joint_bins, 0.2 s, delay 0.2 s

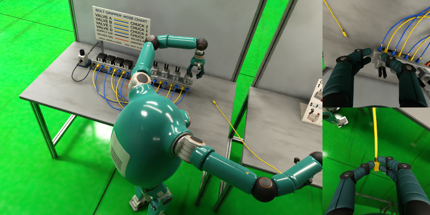R joints 67 95 -55 76 100 -92 22, 431 -570 172, 0 1 -100, 93 -38 -1, 5, tips 0 -12 144, 12 10 146, -12 12 146. L joints 92 73 -62 100 101 -99 15, 464 268 222, 0 -1 -100, -83 56 0, 22, tips 0 20 146, 12 -19 146, -12 -19 147. Torso joints 476. Base. Camera -499 -676 1293, 42 55 -73, 84 -53 8

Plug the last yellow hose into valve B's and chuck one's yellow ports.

128 128 128 128 128 128 128 0 128 128 128 128 128 128 128 128 128 133 106 116 103 120 135 137 43 128 128 128 128 128 128 128 128 128 128 128 128 128
